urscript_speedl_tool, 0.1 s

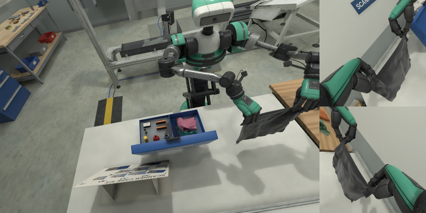R 326 624 370, 13 98 -16, 64 -21 -74, 0, tips 14 38 124, 21 50 125, 4 49 126, -13 47 121, -27 49 109. L 544 624 409, -8 98 -20, 35 22 91, 0, tips 16 -40 123, 21 -54 125, 4 -55 125, -12 -51 121, -28 -52 109. Base. Camera 1781, -11 78 61, 99 14 0

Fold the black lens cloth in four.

speedl(in_tool([-0.049, 0.062, 0.055, -0.06, -0.02, 0.04]), a=5) # right
rq_move(255) # right
set_thumb([0.000, 0.000, 0.000]) # right
set_index([0.000, 0.000, 0.000]) # right
set_middle([0.000, 0.000, 0.000]) # right
set_ring([0.000, 0.000, 0.000]) # right
set_little([0.000, 0.000, 0.000]) # right
speedl(in_tool([-0.040, -0.071, 0.055, 0.10, 0.01, -0.04]), a=5) # left
rq_move(255) # left
set_thumb([0.000, 0.000, 0.000]) # left
set_index([0.000, 0.000, 0.000]) # left
set_middle([0.000, 0.000, 0.000]) # left
set_ring([0.000, 0.000, 0.000]) # left
set_little([0.000, 0.000, 0.000]) # left
set_base([0.000, 0.000, 0.00])
